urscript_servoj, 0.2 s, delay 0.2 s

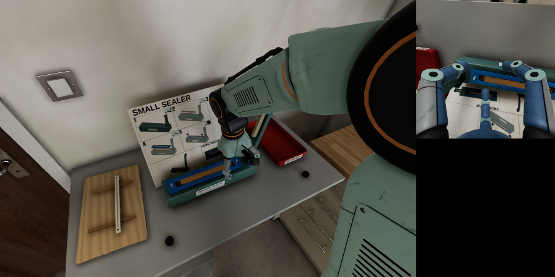R joints -5 6 117 -13 52 -59, 379 -12 141, -2 -17 -99, 30 94 -17, 69, tips 0 -43 146, 36 21 147, -37 21 146. Torso joints 281. Base. Camera 50 186 635, 67 -21 -71, -30 -96 0
servoj([-0.0802, 0.0961, 2.0476, -0.2256, 0.9127, -1.0375])
rq_move(131)
set_thumb([0.000, -0.043, 0.146])
set_index([0.036, 0.021, 0.147])
set_middle([-0.037, 0.021, 0.146])
set_torso([0.281])
set_base([0.000, 0.000, 0.0000])

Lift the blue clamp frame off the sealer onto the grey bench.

servoj([-0.1958, 0.1863, 1.8753, -0.2253, 1.0080, -1.1632])
set_base([0.000, 0.000, -0.0001])
